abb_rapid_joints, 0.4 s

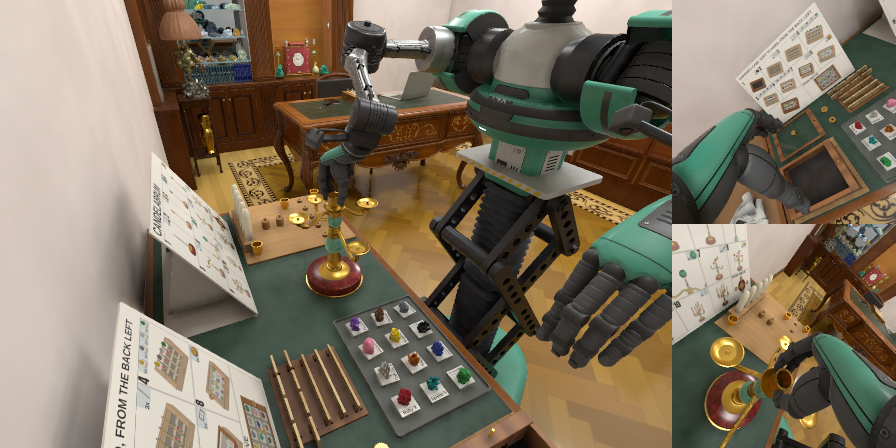R joints 98 10 -106 83 82 -110 154, 470 -56 234, 0 0 -100, 10 -99 0, 26, tips 11 27 124, 25 67 126, 6 69 126, -10 43 56, -22 41 51. L joints 122 107 -110 123 76 -66 18, 395 430 315, 0 1 -100, -100 0 0, 96, tips 15 12 123, 21 -106 124, 4 -106 125, -13 -107 122, -28 -104 102. Torso joints 342. Base. Camera 734 544 579, -34 -77 -53, -91 41 0
T_ROB_R: MoveAbsJ [97.9,10.3,-106.0,83.1,82.0,-109.8,154.5], vmax, fine, tool0;
T_ROB_R: g_MoveTo 25.7;
T_ROB_R: Set_thumb [10.7,27.2,123.8];
T_ROB_R: Set_index [25.4,66.7,125.7];
T_ROB_R: Set_middle [6.5,69.2,125.6];
T_ROB_R: Set_ring [-9.9,43.1,55.9];
T_ROB_R: Set_little [-21.8,41.5,51.0];
T_ROB_L: MoveAbsJ [122.0,107.3,-110.3,122.9,76.0,-66.3,17.9], vmax, fine, tool0;
T_ROB_L: g_MoveTo 96.0;
T_ROB_L: Set_thumb [15.1,12.0,123.1];
T_ROB_L: Set_index [21.1,-105.7,124.2];
T_ROB_L: Set_middle [4.0,-106.2,125.3];
T_ROB_L: Set_ring [-12.5,-106.9,121.5];
T_ROB_L: Set_little [-28.1,-104.4,102.2];
Set_torso [341.6];
Set_base [0.0,0.0,0.0];

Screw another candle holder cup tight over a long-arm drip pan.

T_ROB_R: MoveAbsJ [99.8,10.4,-106.9,83.8,83.6,-109.3,154.1], vmax, fine, tool0;
T_ROB_R: g_MoveTo 42.9;
T_ROB_R: Set_thumb [13.6,17.9,124.3];
T_ROB_R: Set_index [24.4,75.7,125.2];
T_ROB_R: Set_middle [6.5,75.9,125.6];
T_ROB_R: Set_ring [-9.9,41.3,61.3];
T_ROB_R: Set_little [-21.5,40.0,55.6];
T_ROB_L: MoveAbsJ [121.9,107.3,-110.4,122.9,75.9,-66.1,17.9], vmax, fine, tool0;
Set_torso [342.7];
